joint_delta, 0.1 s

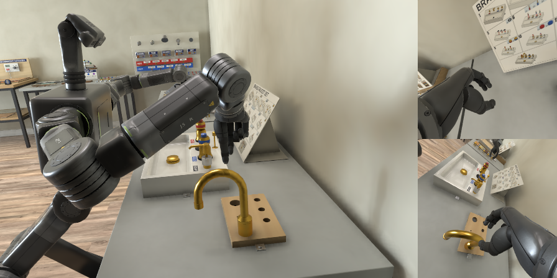R joints 96 66 -64 85 119 -95 -51, 456 -345 247, 0 1 -100, 22 98 1, 38, tips 15 20 124, 23 74 125, 6 74 125, -10 40 66, -21 39 60. L joints 126 89 -113 100 70 -67 37, 462 541 151, 0 0 -100, -92 -39 0, 29, tips 15 -25 125, 23 -69 125, 7 -69 125, -10 -40 66, -21 -39 60. Torso joints 241. Base. Camera 367 -1003 519, 7 94 -33, 99 -10 -6

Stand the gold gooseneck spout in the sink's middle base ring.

R494486501474507475451499t500500500i500500500m500500500r500500499l500500500 L500500500500500500500499t500500500i500501500m500501500r500499499l500500500 B500500500
